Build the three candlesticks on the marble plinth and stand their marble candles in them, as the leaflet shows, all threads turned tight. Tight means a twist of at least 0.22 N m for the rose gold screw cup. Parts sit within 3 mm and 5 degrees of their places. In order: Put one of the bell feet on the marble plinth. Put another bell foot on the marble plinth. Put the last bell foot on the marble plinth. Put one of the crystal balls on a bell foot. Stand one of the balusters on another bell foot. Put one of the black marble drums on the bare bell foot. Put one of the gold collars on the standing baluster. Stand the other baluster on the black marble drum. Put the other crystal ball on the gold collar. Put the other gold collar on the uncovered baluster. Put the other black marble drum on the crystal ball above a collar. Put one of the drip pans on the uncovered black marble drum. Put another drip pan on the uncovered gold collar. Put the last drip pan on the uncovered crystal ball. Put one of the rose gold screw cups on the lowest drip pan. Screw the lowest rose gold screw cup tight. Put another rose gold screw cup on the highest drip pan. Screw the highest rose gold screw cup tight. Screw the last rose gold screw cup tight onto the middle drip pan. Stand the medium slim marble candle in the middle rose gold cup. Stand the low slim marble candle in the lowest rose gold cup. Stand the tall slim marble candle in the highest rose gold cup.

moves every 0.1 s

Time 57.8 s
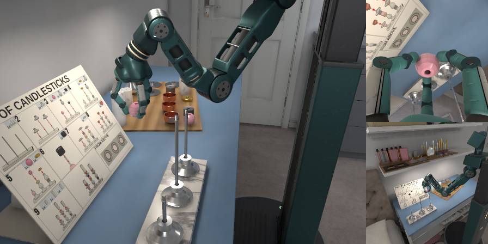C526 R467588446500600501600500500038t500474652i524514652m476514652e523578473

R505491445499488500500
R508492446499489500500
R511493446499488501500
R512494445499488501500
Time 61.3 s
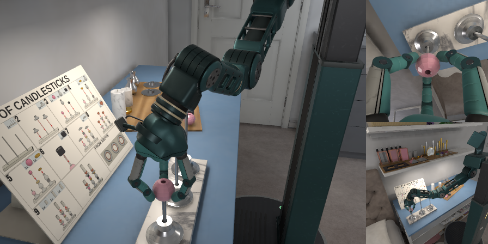C526 R491595370500600500585500552038t500474652i524514652m476514652e535555436

R500526501i482491492m517493493
R500532501i482491492m518493493
R500530500i482491492m518493493
R500520500i482491492m518494493
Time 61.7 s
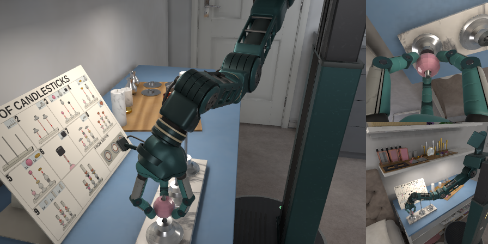C526 R491607370500600500585500552038t500474652i524514652m476514652e536557437

R500509500i482491492m518494493
R500502500i482491492m518494493
Ri482491492m518494493
Ri482491492m518494493
Ri482491492m518494493
Rt500508497i487494495m513495495
Rt500502499i496498499m504499499
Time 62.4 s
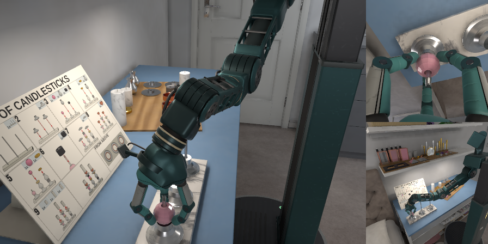C526 R491610370500600500585500552038t500474652i524514652m476514652e536558438

Rt500499500i501500500m499500500
R500498500t500499500i501501500m499501500
Rt500498500i501501500m499501500
R500498500t500498500i502501500m498501500
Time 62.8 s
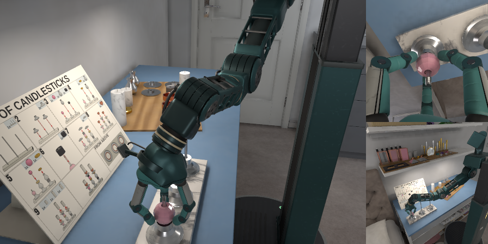C526 R491610370500600500585500552043t500471652i527515653m474515652e536558438

R500495500t500493500i505503500m495503500
R500483501t500493500m494503500
R500470501m496502500
R500460501500501500500
